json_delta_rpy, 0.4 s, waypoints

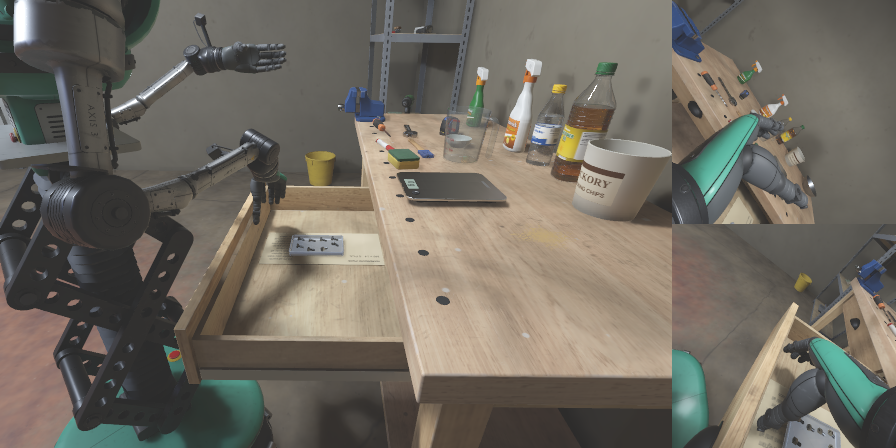R 318 -105 86, -6 6 -100, 71 70 0, 96, tips 19 -13 123, 25 108 124, 4 106 125, -13 107 122, -28 103 103. L 477 70 450, -3 -99 12, -100 3 4, 96, tips 15 12 123, 21 -106 124, 4 -106 125, -13 -107 122, -28 -104 102. Camera -116 -799 472, 63 62 -47, 71 -71 1

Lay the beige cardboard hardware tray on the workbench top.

{"right": {"position": {"x": 64.2, "y": -134.0, "z": -38.7}, "rotation": {"roll": -2.4, "pitch": -2.6, "yaw": 0.2}, "thumb": {"thumb_x": -4.4, "thumb_y": 0.3, "thumb_z": 0.2}, "index": {"index_x": -3.1, "index_y": -1.6, "index_z": 0.2}, "middle": {"middle_x": 0.0, "middle_y": 0.2, "middle_z": 0.0}, "little": {"little_x": -0.3, "little_y": 1.4, "little_z": -1.0}}, "left": {"position": {"x": 0.6, "y": -1.2, "z": -0.3}}}
